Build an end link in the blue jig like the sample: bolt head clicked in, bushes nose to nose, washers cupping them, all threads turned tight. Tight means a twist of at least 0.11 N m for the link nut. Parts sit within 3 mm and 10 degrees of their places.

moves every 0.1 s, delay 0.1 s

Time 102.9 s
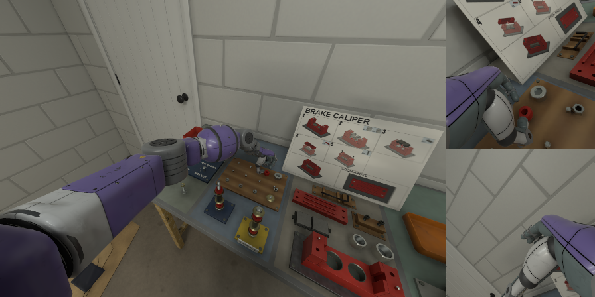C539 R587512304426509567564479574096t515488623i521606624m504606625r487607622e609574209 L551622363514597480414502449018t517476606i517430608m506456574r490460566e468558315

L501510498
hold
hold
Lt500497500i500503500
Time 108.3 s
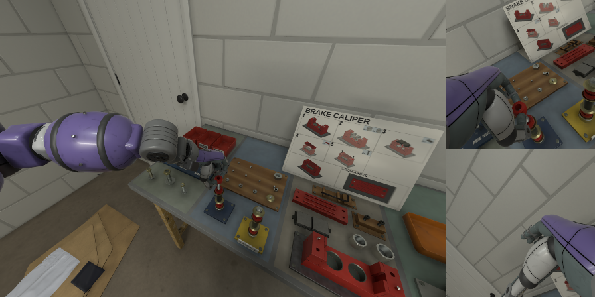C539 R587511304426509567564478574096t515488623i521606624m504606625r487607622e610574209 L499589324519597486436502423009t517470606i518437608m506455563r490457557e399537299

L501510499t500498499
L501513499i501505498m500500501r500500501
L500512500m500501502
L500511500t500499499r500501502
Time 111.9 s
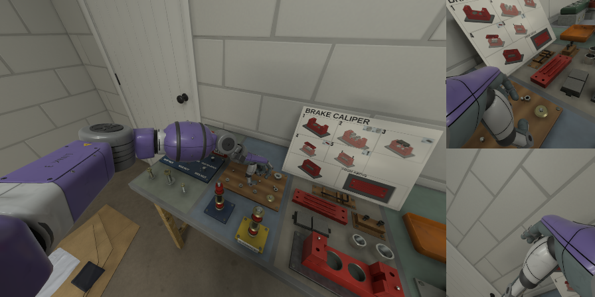C539 R587512304426509567564478574096t515488623i521606624m504606625r487607622e609574210 L540611339520592466411502454023t517479606i517427608m506456574r490460566e438550318

L513507500
L504502500
hold
hold
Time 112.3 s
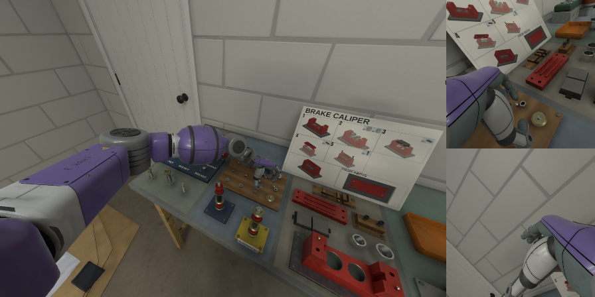C539 R587512304426509567564478574096t515488623i521606624m504606625r487607622e609574210 L545614339518593467410502457023t517479606i517427608m506456574r490460566e447553318

hold
hold
L503507493
L507514486
L508519484
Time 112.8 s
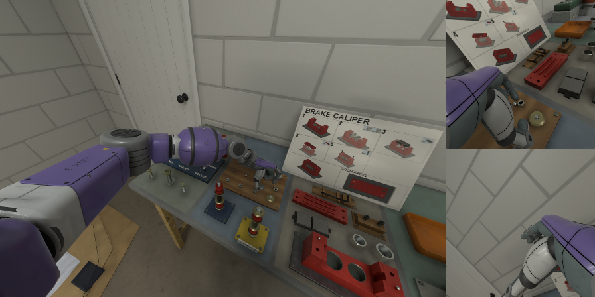C539 R587512304426509567564478574096t515488623i521606624m504606625r487607622e609574209 L546616337518593467410502457023t517479606i517427608m506456574r490460566e447553318

L507519487
L504520491
L502516496
L501510498e503502500
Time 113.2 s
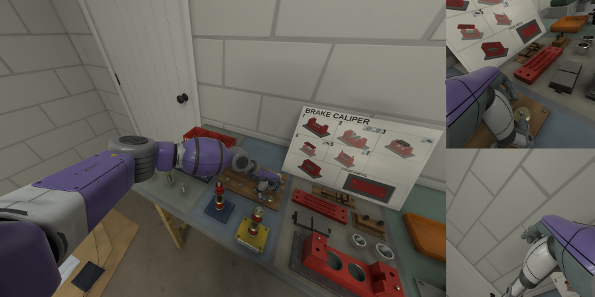C539 R587512304426509567564479574096t515488623i521606624m504606625r487607622e609574210 L548624332518593467410502457023t517479606i517427608m506456574r490460566e449557317

L501503499
L500500500501500500500
Lt500497500i500503500
Lt500495500i500505500
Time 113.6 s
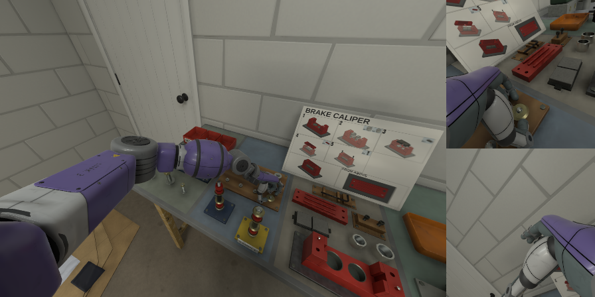C539 R587511304426509567564479574096t515488623i521606624m504606625r487607622e609574209 L548625331518593468410503457023t517479606i517427608m506456574r490460566e450558317

Li500505500
Li500505500
Li501505500
Lt501498500i501505500
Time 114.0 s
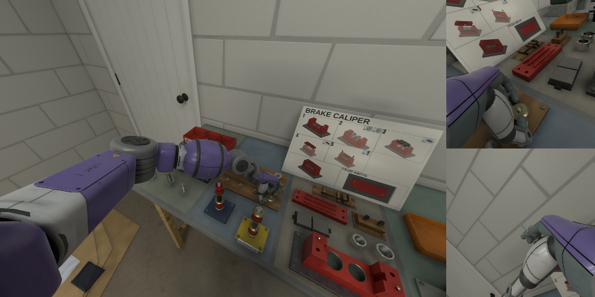C539 R587511304426509567564478574096t515488623i521606624m504606625r487607622e609574209 L548625331518593468410503457015t517475606i517433608m506456574r490460566e450557317

Lt500501500i500501499m500500499r500500499
Lm500500498r500500498
Lm500500497r500500497
Lt500498499i500503499
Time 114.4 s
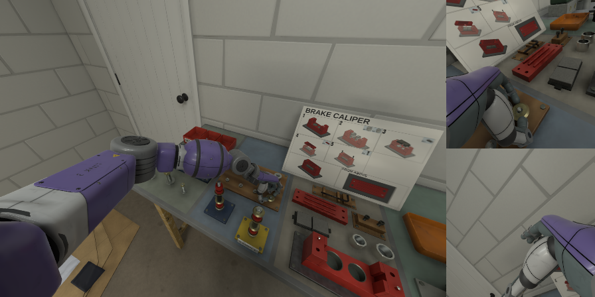C539 R587511304426509567564479574096t515488623i521606624m504606625r487607622e609574209 L548625331518593468410503457016t517476607i517434607m506456573r490460565e450557317

Li500503500
Lm500500499
hold
L500499500t500498499i501504498
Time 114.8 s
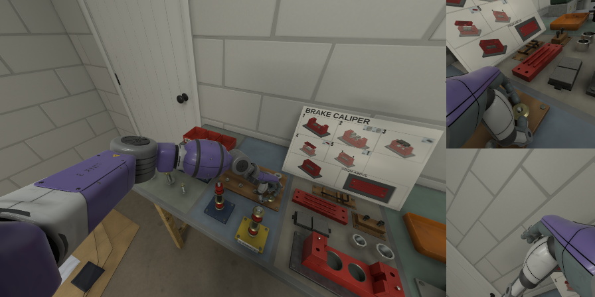C539 R587511304426509567564478574096t515488623i521606624m504606625r487607622e609574209 L548625331518593468410503457015t517475606i517434608m506456571r490460563e450557317

L500493500t500496499i501506497m500500498r500499498
L500486500m500500497r500500497
L499476500m500500497r500500497
L498466500500499500500t499495498m500500497r500500497
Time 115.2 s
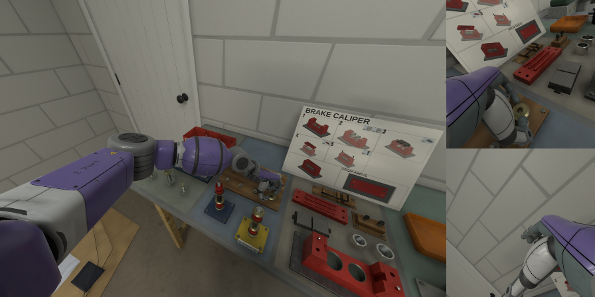C539 R587511304426509567564478574096t515488623i521606624m504606625r487607622e609574209 L548621331518593468410503457015t518475607i517434608m506456568r490459561e449556317

L496455500500497500500
L493449499499496500500m500500497r500499497e484469505
L490447499499495500500e483467503
L487447499500495500500e481469501
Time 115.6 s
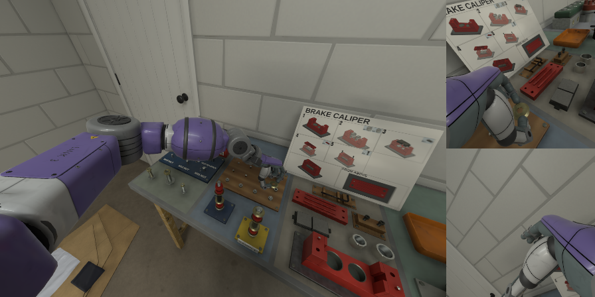C539 R587511304426509567564479574096t515488623i521606624m504606625r487607622e609574209 L546601331520593468412503453015t518475607i517434608m506456565r490459557e443546320

L478455498500494500500m500499498r500499499
L466462496500492500500
L455475495499490500500
L449489495499490500500
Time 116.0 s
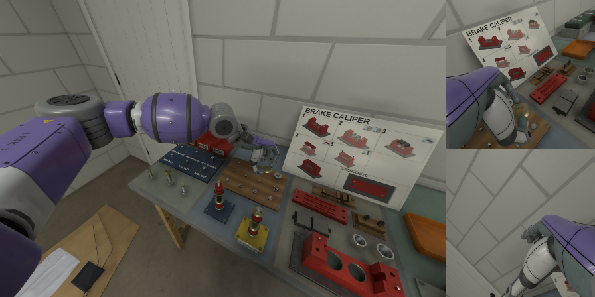C539 R587511304426509567564478574096t515488623i521606624m504606625r487607622e609574209 L531582330524593472419503441015t518475607i517434608m506455563r490458556e426533316

L447497495499490500500e451495475
L446500495500490501500
L447504495500490501500
L448508495499490500500
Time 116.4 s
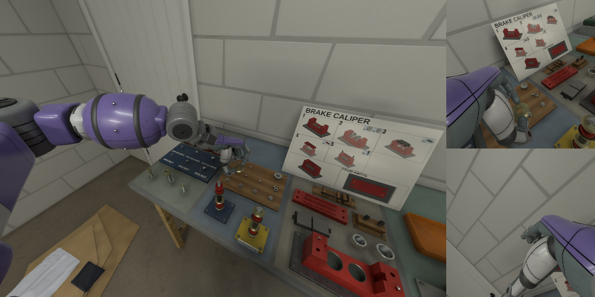C539 R587511304426509567564478574096t515488623i521606624m504606625r487607622e609574209 L511582329528593475428503431015t518475607i517434608m506455563r490457556e409532308

L457511495499492500500
L470511497500494501500
L484508499
hold
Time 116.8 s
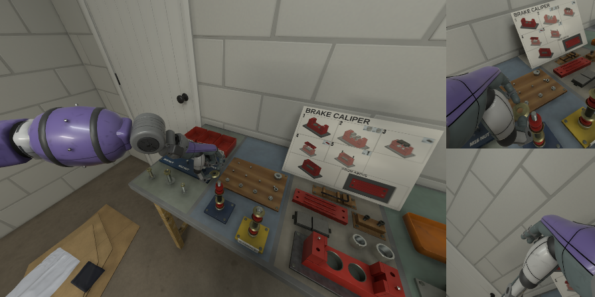C539 R587511304426509567564478574096t515488623i521606624m504606625r487607622e610574209 L495586328530593478436503423015t517475607i517434608m506455563r490457556e395533294

hold
L501500500
L501500499
L505502496501500502500
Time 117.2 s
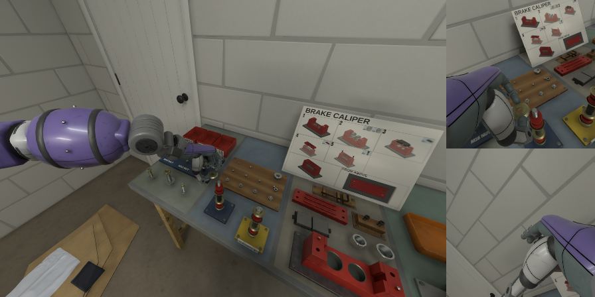C539 R587511304426509567564479574096t515488623i521606624m504606625r487607622e609574209 L495586327530593478436503423015t517475607i517434608m506455563r490457556e394534293

L509504493503500505500
L511505491504500506500
L510504492504500505500
L506504495
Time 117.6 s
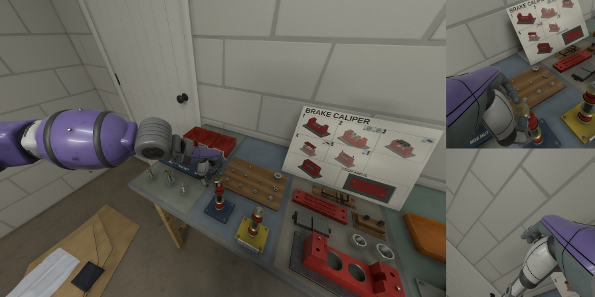C539 R587511304426509567564479574096t515488623i521606624m504606625r487607622e609574209 L498588325524595482436502423015t517475607i517434608m506455563r490457556e396534297

L502504498501500501500
L501505499
L500505500
L500503500
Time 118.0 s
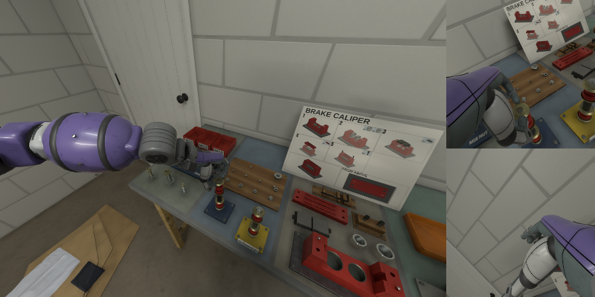C539 R587511304426509567564478574096t515488623i521606624m504606625r487607622e610574209 L499590324523596484436502423015t517475607i517434608m506455563r490457556e398535298

hold
L500500500
hold
L500501500t498496498r500499500
L500503500t498497498m500500501
L500506500r500500501
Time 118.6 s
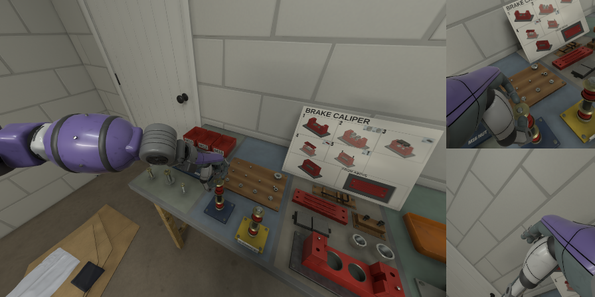C539 R587511304426509567564478574096t515488623i521606624m504606625r487607622e610574209 L499591324523596484436502423015t517475607i517434608m506455563r490457556e398535298

L500507500t499498498i501505498m500501502r500501502e503498502
L500507500t499498499i501504499r500501501e503499502
Lt500499500i500501500m500500499r500500499
L500502500t500501500i500499500r500499499
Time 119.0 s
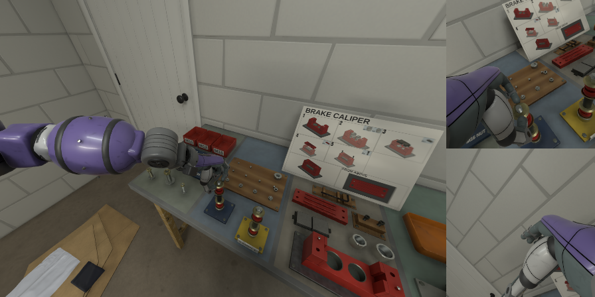C539 R587511304426509567564478574096t515488623i521606624m504606625r487607622e609574209 L499593324523596484436502423015t517475607i517434608m506456564r490458557e399535299

Lt500502500r500499499
Lt500503500i500498500
Lt500503500i499496500m500500503r500501502
Lt500501499i499496499m500501506r500502506
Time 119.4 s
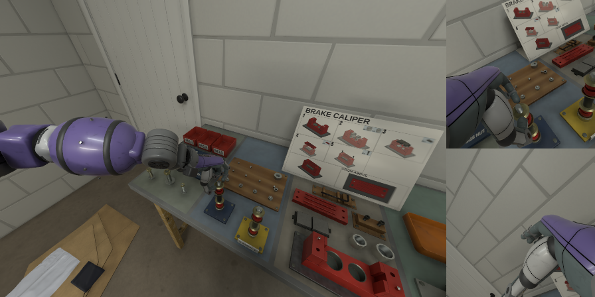C539 R587511304426509567564478574096t515488623i521606624m504606625r487607622e610574209 L499594324523596484436502423018t516476607i517432608m507455563r490457556e399535299

Lr500503507
Lm500500506r500502506
Lm500500506r500501504
hold
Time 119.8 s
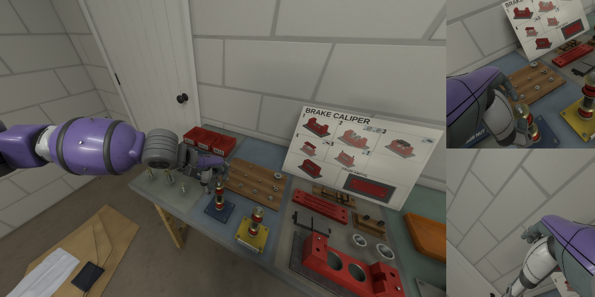C539 R587511304426509567564478574096t515488623i521606624m504606625r487607622e610574209 L499594324523596484436502423020t516478606i517429608m507456569r490460563e399535299

hold
L496495504498500498500t500502500i500498500r500500501
L490491508496500495500
L486489511493500491500i500499500
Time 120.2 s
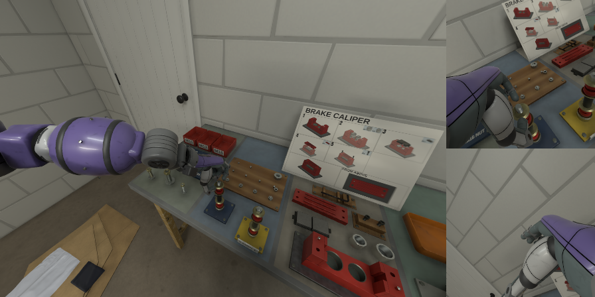C539 R587511304426509567564479574096t515488623i521606624m504606625r487607622e609574209 L498593324523596483436502423021t517478606i517428608m506456574r490460566e398535298

L485489514491501489500
L494488525494505491500
L506489535498509496500t500497500i500503500
L520496534501513501500t500495500i500505500
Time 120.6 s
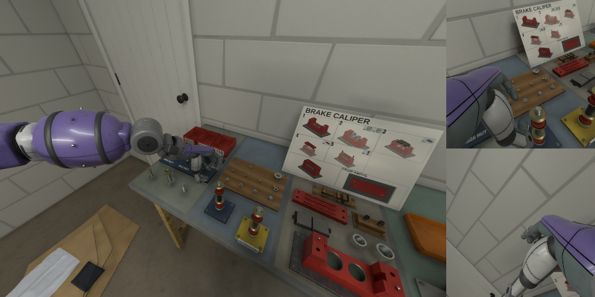C539 R587511304426509567564478574096t515488623i521606624m504606625r487607622e610574210 L494588331535590472434503425023t517480606i517427608m506456574r490460566e395534294

L529503528504516504500
L535510516506516505500t501497500i501505500e538502531
L538515508507516505500e540502528
L539518505508516505500t500498500i500502500
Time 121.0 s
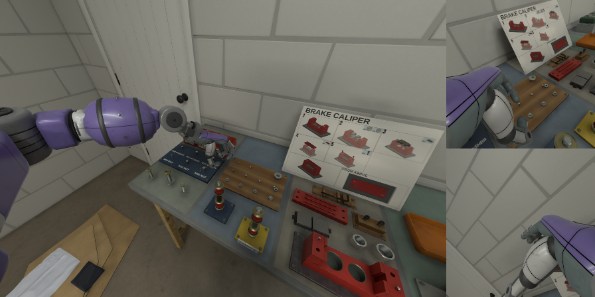C539 R587511304426509567564479574096t515488623i521606624m504606625r487607622e609574209 L505589342525592470419502441016t517475606i517432608m506456574r490460566e409535307

L539520505508515505500t500498500
L539519505508515504500t500501500i500501500
L539518505508516504500t500500499i500503499m500500498r500499498
L538518504508516504500t500500499i500501500m500500501r500499500
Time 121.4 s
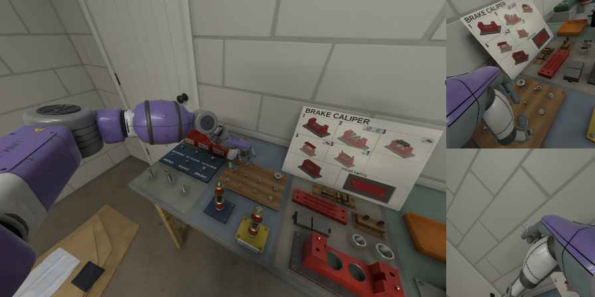C539 R587512304426509567564479574096t515488623i521606624m504606625r487607622e609574209 L522597345512596476408502462013t517473606i517434608m507456574r490460566e427539317

L539518505509515503500t500497499i500502499m500500499r500500499e545509509
L538519505509515502500t500499501i500498501m500500501r500501501e545510506
L539519505509516501500e548513502
L539518505509516501500r500500501e549514498
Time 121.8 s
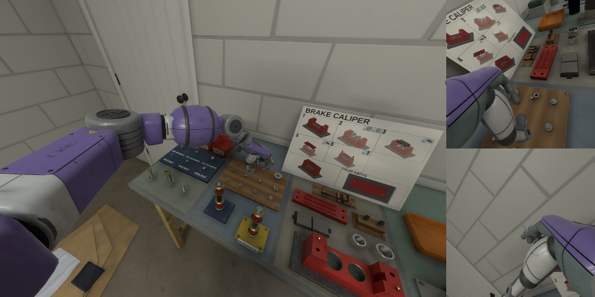C539 R587512304426509567564479574096t515488623i521606624m504606625r487607622e609574209 L538605347503599486401501485011t517472606i518436607m507456573r490460565e447543320

L537517505508515501500e549513495
L531516504507513500500e542512494
L523511504506509500500
L512505502504505500500
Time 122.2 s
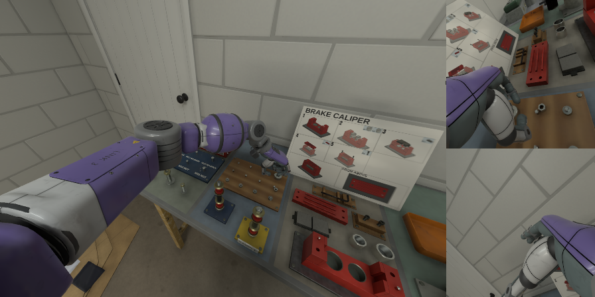C539 R587512304426509567564479574096t515488623i521606624m504606625r487607622e609574209 L553612349500600497400500508012t517472607i518434608m507456574r490460566e468549318

hold
hold
hold
L499508492
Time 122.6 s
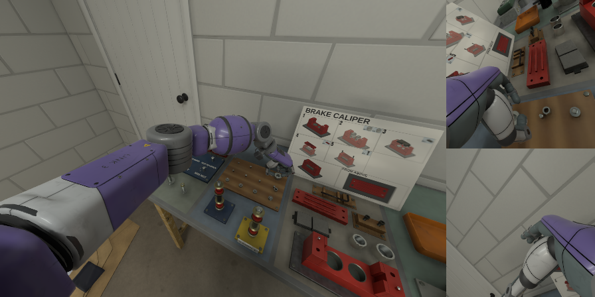C539 R587511304426509567564478574096t515488623i521606624m504606625r487607622e610574209 L557613350500600500401500513012t517472607i518434608m507456574r490460566e472550317

L498516484
L497521482
L498521486
L499521491
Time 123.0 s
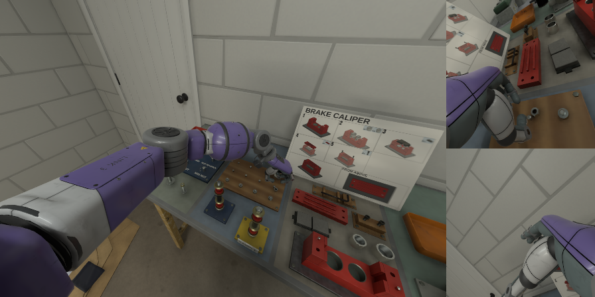C539 R587511304426509567564479574096t515488623i521606624m504606625r487607622e610574209 L556619344500600500401500512012t517472607i518434608m507456574r490460566e469552317

L499518496
L499510498
L500503499
hold
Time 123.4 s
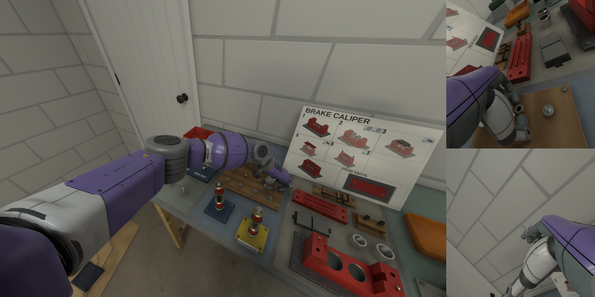C539 R587511304426509567564479574096t515488623i521606624m504606625r487607622e610574209 L555626342500600500401500512012t517472607i518434608m507456574r490460566e469557316

Lt500497500i500503500
Lt500495500i500505500
Li500505500
Li501506500
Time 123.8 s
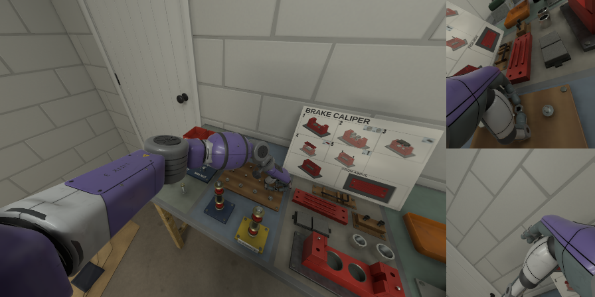C539 R587511304426509567564478574096t515488623i521606624m504606625r487607622e610574209 L555626342500600500401500512007t517469607i518437608m507456574r490460566e469557316

Li501506500
Lt500502499i500501499
Lt501499498i500502498m500500499r500500498
Lt501497498m500500497r500500497
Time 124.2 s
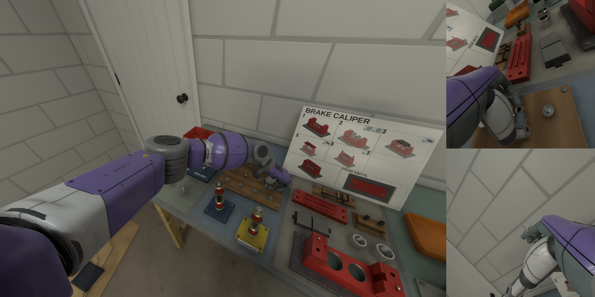C539 R587511304426509567564478574096t515488623i521606624m504606625r487607622e610574209 L556626342500600500401500512006t517469607i518441608m507456574r490460566e469557316

Lt501496498i501504498r500500497
Lt500497499m500500497r500500497
Lm500500497r500500497
Lm500500497r500500497
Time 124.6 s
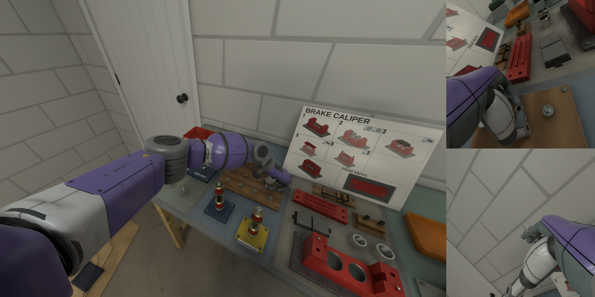C539 R587511304426509567564479574096t515488623i521606624m504606625r487607622e610574209 L556626342500600500401500512004t518467606i518441608m507456570r490460562e469557316

Lm500500497r500500497
L500498500t500497499i501505498m500500497
L500491500m500500497r500499498
L499480501500499500500m500500497r500499498
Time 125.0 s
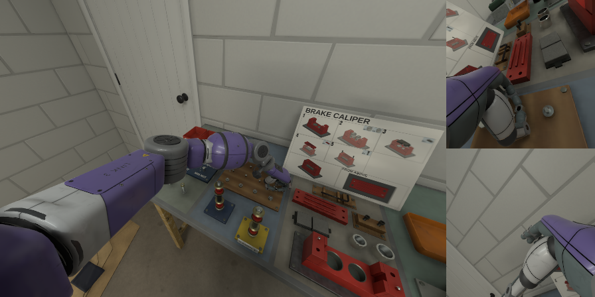C539 R587511304426509567564479574096t515488623i521606624m504606625r487607622e610574209 L556626341500600500401500512003t518467606i519441608m507456566r490460559e469556316

L498466500500497500500e488476509
L496455499499495500500e483467510
L493450498499492500500m500499499r500499499
L491449498500490500500
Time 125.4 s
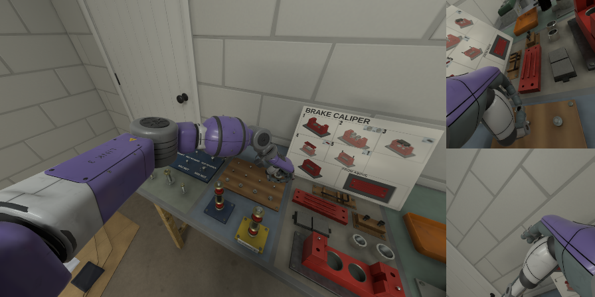C539 R587511304426509567564478574096t515488623i521606624m504606625r487607622e610574209 L554610341500600500400500506003t518467606i519441608m507456564r490459557e464547319

L487448497500488500500
L482452496499487500500e474463502
L473461494499485500500
L465471491499482500500
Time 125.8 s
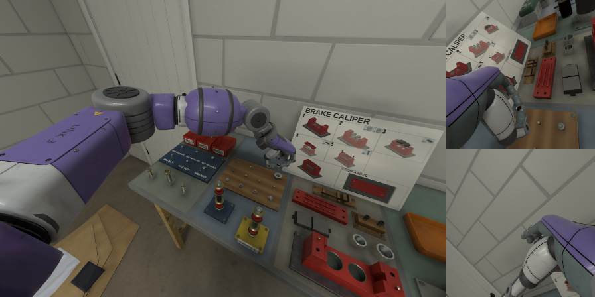C539 R587511304426509567564478574096t515488623i521606624m504606625r487607622e609574209 L547589340500600500401500488004t518467606i519441608m507455563r490458556e453532322

L457485489499482500500
L453494489499482501500
L451499488499481501500
L452500488500481500500
